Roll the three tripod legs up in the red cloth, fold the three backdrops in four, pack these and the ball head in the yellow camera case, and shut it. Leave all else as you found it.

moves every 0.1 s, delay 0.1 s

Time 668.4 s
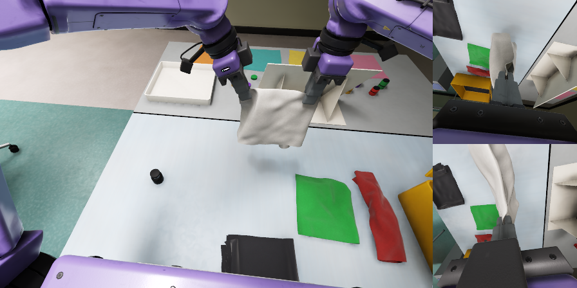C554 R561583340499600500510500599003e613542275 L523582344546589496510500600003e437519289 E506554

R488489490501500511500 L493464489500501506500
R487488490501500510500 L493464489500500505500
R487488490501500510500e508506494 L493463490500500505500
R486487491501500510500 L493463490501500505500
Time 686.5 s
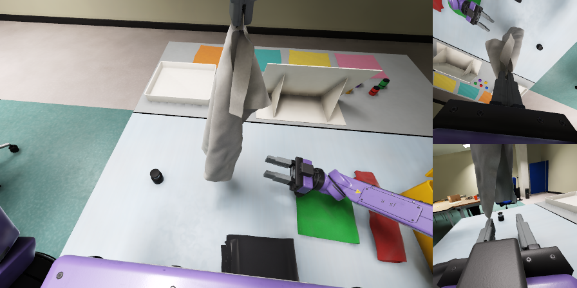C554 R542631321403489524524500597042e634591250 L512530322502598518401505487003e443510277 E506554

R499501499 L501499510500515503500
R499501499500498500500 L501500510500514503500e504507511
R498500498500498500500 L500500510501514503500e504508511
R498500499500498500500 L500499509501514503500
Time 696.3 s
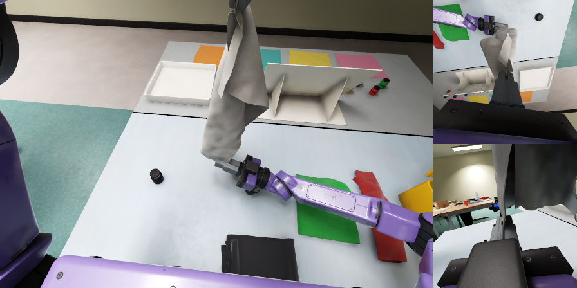C554 R504632327407486533534500594006e619608265 L513529333502598517409494542003e449516286 E506554

hold
hold
hold
hold
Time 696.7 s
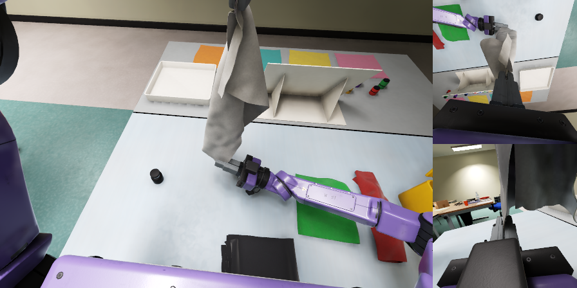C554 R504632327407486533534500594006e619607266 L513529333502598517409494542003e449516286 E506554

hold
hold
R500500500
hold
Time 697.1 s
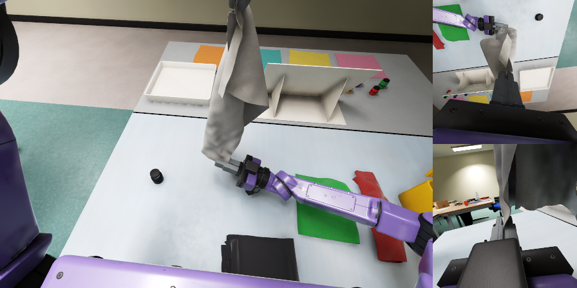C554 R504632327407486533534500594006e619608265 L513529333502598517409494542003e449516286 E506554

hold
hold
hold
hold
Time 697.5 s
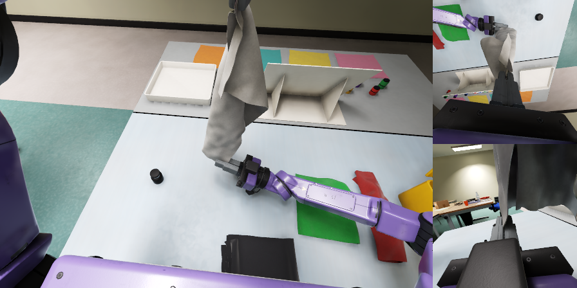C554 R504632327407486533534500594006e619607265 L513529333502598517409494542003e449516286 E506554

hold
hold
hold
hold
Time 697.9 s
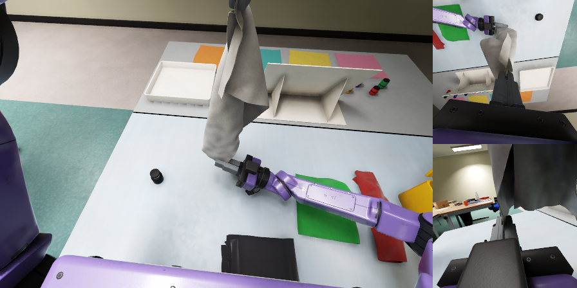C554 R504632327407486534534500594006e619608265 L513529333502598517409494542003e449516286 E506554

hold
hold
hold
hold
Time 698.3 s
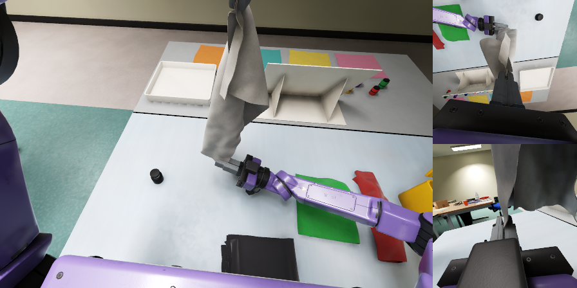C554 R504632327407486533534500594006e619608265 L513529333502598517409494542003e449516286 E506554

hold
hold
hold
hold
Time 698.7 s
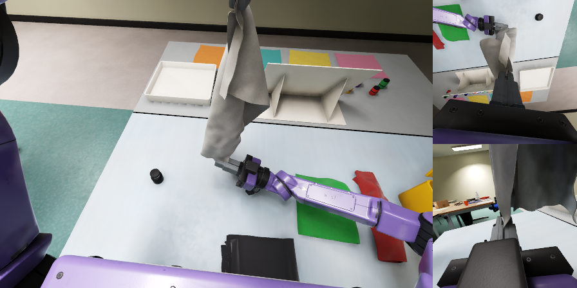C554 R504632327407486533533500594006e619607265 L513529333502598517409494542003e449516286 E506554

hold
hold
hold
hold
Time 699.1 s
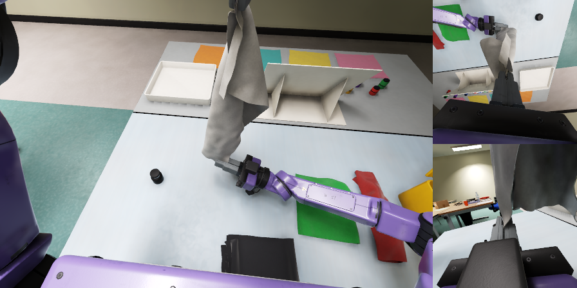C554 R504632327407486533534500594006e619607265 L513529333502598517409494542003e449516286 E506554

hold
hold
hold
hold
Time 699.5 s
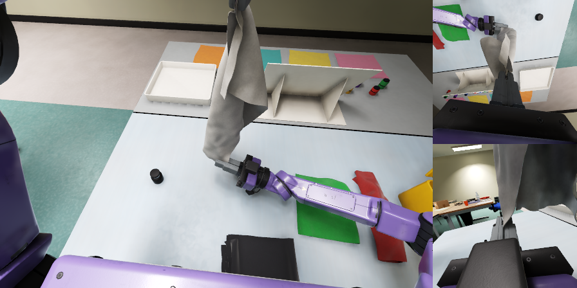C554 R504632327407486533533500594006e619607266 L513529333502598517409494542003e449516286 E506554

hold
hold
hold
hold
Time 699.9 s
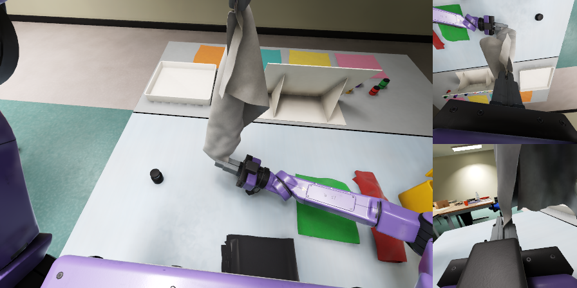C554 R504632327407486534534500594006e619608265 L513529333502598517409494542003e449516286 E506554

hold
hold
hold
hold
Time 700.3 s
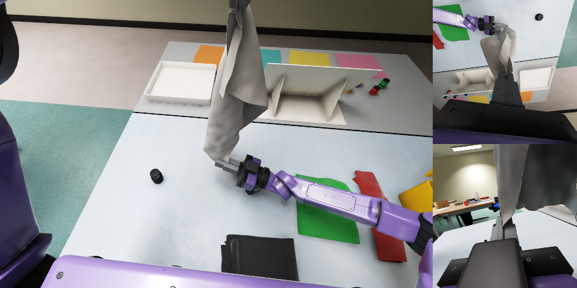C554 R504632327407486533534500594006e619607266 L513529333502598517409494542003e449516286 E506554

R501499500 L499500501500501500500
R504499501501500499500 L497500502500502500500
R507498502501500498500 L494500503500505501500
R511497504502500497500 L492501504500507501500
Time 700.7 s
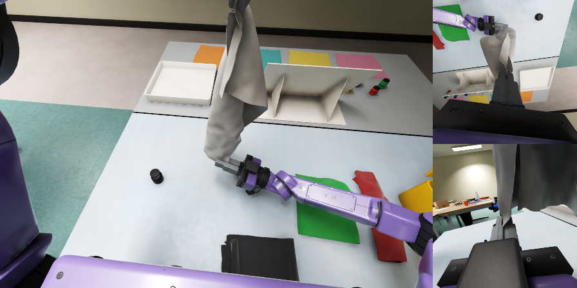C554 R504632327407486533534500594006e620607265 L512529333502598517410494542003e448516286 E506554

R516495504502501495500 L488502506500510502500
R520494506502501494500 L486503508500513503500
R524492507502501493500 L483504510500515503500
R525491508503501492500 L481505512500517503500e485504505
